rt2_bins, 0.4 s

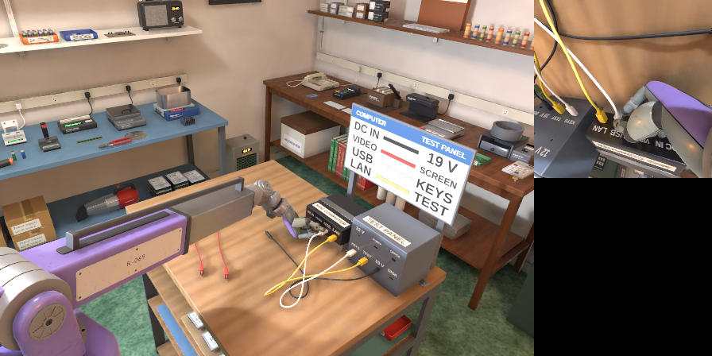R 826 -193 55, 34 -94 3, 3 -2 -100, 0, tips 17 41 121, 17 58 122, 7 33 70, -8 29 64, -17 31 56. Base. Camera -114 -554 825, 74 45 -50, 53 -85 2

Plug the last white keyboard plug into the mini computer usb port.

0 123 130 126 130 128 129 255 125 104 142 124 152 139 128 128 128 128 128 129 128 128 128 128 128 128
